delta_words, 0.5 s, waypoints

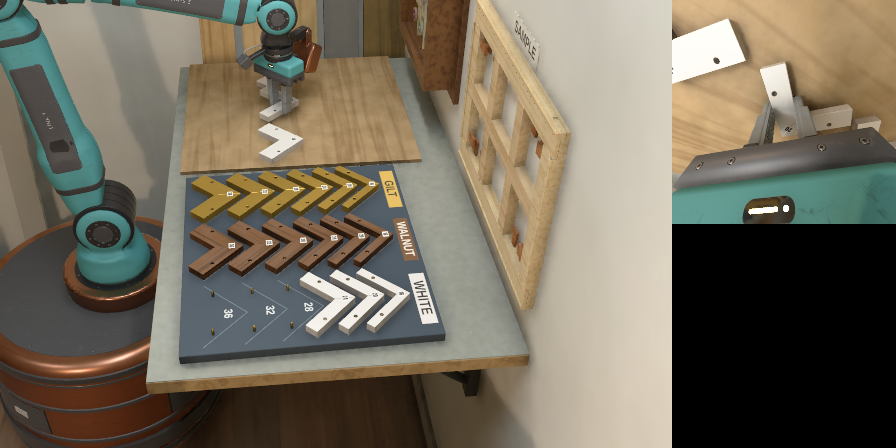R -122 916 1576, 0 100 0, -76 0 65, 27. Camera 946, 0 62 78, 100 0 0

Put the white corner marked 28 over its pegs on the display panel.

R right 6 up 48 near 59 tipaway 0 close 27
